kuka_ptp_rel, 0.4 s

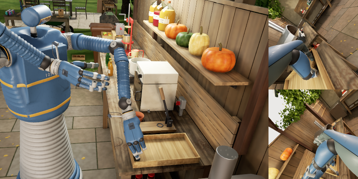R joints 143 29 39 141 8 62 43, 628 -17 519, 49 86 -15, 85 -51 -10, 154, tips 26 -17 196, 37 167 199, 7 168 200, -22 168 194. L joints 99 7 39 69 62 18 -133, 875 50 37, 26 22 -94, -70 72 -2, 31, tips 26 -35 198, 27 -115 199, 11 -70 119, -18 -65 106. Torso joints 388. Camera 1444 -928 1018, -48 76 -44, 82 57 7

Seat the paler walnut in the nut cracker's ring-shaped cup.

R: PTP_REL {A1 -0.03, A2 0.01, A3 -0.01, A4 -0.07, A5 -0.02, A6 -0.07, A7 0.00}
L: PTP_REL {A1 -0.03, A2 -0.05, A3 -0.05, A4 -0.10, A5 0.13, A6 -0.06, A7 -0.09}
L: GRIP(23.1)
L: SET_thumb({thumb_x 0.4, thumb_y -6.2, thumb_z -0.1})
L: SET_index({index_x 0.2, index_y 4.1, index_z 0.1})
